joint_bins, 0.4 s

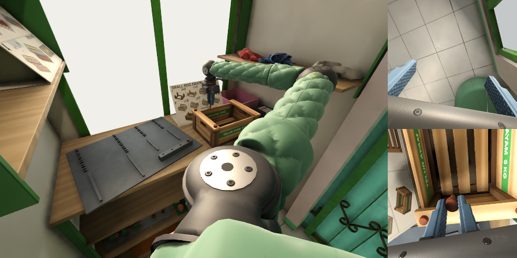R joints 79 118 -85 92 90 -86 -80, 273 -1009 228, -6 -8 -100, -81 59 0, 19. L joints -15 77 -4 137 58 -91 60, 456 466 52, 6 16 -98, 25 -96 -15, 110. Torso joints 703. Base. Head -72 34. Camera 81 -86 661, 26 -79 -56, -95 -31 0

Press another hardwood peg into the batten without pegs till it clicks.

129 118 125 70 131 130 90 1 128 128 127 128 127 128 128 255 129 128 128 128 128 128
